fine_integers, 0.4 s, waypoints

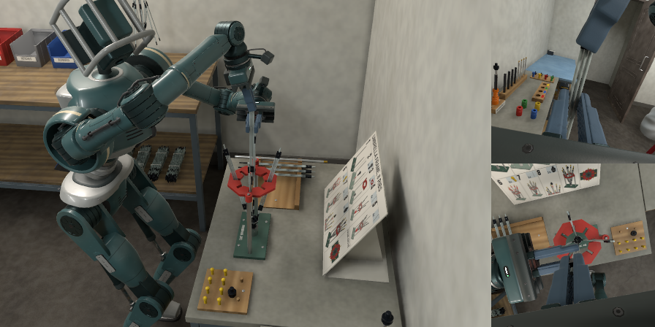R 473 -3 484, 26 3 -97, 17 -99 1, 4. L 472 0 411, 17 -99 1, -99 -17 1, 12. Base. Camera 828 -1162 1149, -25 78 -58, 95 30 -2
47330,-332,48353,-30944,-2699,-4105,355,47241,-14,41052,13317,-11075,13312,1233,0,0,0

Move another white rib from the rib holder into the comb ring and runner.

47327,-342,48348,-30974,-2708,-4123,0,47245,-11,41041,13340,-11166,13327,2633,-7,5,1
